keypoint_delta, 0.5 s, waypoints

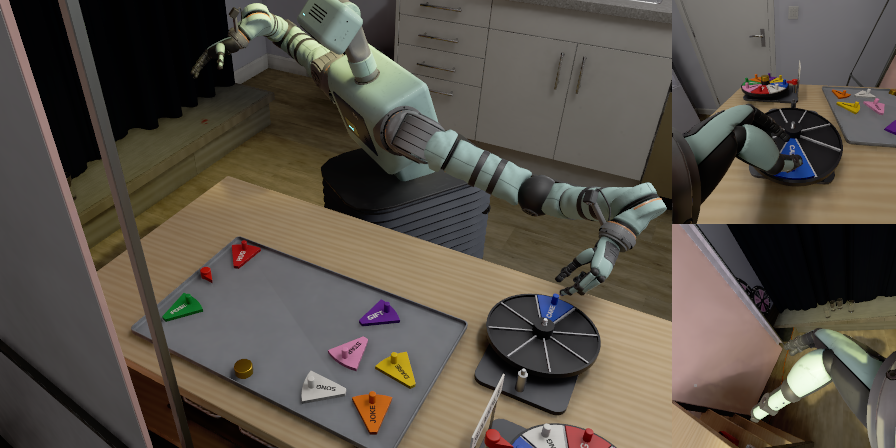R -368 670 1642, -27 42 -87, -84 34 42, 81, tips 13 -10 103, 18 89 104, 3 90 105. L 406 785 871, -70 71 6, 9 0 100, 14, tips 13 -21 105, 13 -58 105, 5 -37 61. Base. Camera 881, -1 59 81, 100 2 0

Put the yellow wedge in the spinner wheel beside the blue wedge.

R500500500 L408432463544538489549538488t500501499i500500500m500500501 B500500500
